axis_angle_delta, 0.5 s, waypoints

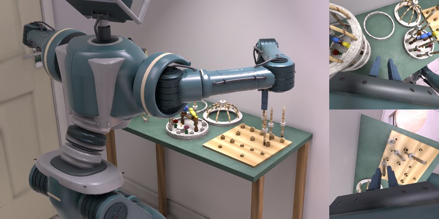R 529 -235 120, 0 0 -100, -86 -50 0, 18. L 384 210 110, 43 -34 -84, -62 -79 0, 21. Base. Camera -906 -1119 864, 66 63 -41, 68 -73 -4

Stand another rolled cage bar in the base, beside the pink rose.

right position: 0.0 0.0 -1.2; rotation: 0.94 0.28 0.20 0.1
left position: 0.0 0.0 0.0
base: 0.0 0.0 0.0
